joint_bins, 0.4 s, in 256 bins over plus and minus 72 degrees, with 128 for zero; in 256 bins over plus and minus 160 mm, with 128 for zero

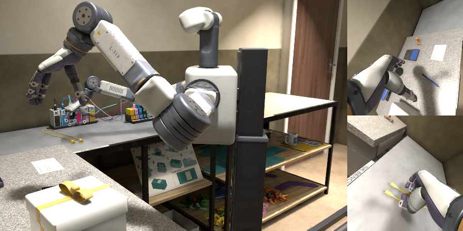R joints 65 35 -46 74 78 -75 -18, 669 -190 69, -6 8 -100, 70 72 2, 9, tips 18 30 107, 18 64 108, 6 43 74, -10 40 66, -21 39 59. L joints 98 87 -53 108 91 -98 20, 420 460 315, 0 0 -100, -100 0 0, 96, tips 15 12 123, 21 -106 124, 4 -106 125, -13 -107 122, -28 -104 102. Torso joints 575. Base. Camera 38 1239 458, 11 -97 -22, -99 -12 0

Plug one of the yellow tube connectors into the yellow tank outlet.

134 110 130 87 143 118 105 23 128 128 128 128 128 128 128 128 128 128 128 128 128 128 128 128 128 128 128 128 128 128 255 128 128 128 128 128 128 128 128 128 128 128 128 128 128 128 128 128 128 128
